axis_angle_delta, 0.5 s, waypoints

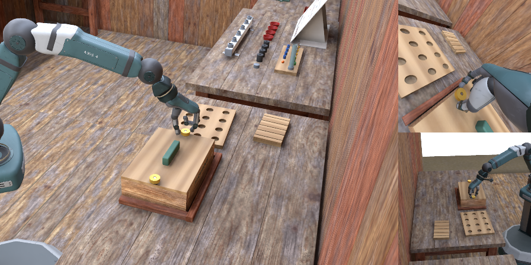R 650 -190 103, 0 0 -100, 94 -33 0, 18, tips 6 23 124, 24 68 126, 6 44 70. Base. Camera 197 -1298 858, 35 77 -54, 92 -38 6

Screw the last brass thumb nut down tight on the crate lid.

position: 0.0 0.0 0.0; rotation: -0.75 0.25 -0.61 0.1; gripper: 0.0; thumb: 0.0 1.6 -0.1; index: 0.2 -1.6 -0.3; middle: 0.0 0.0 -0.1
base: 0.0 0.0 0.0
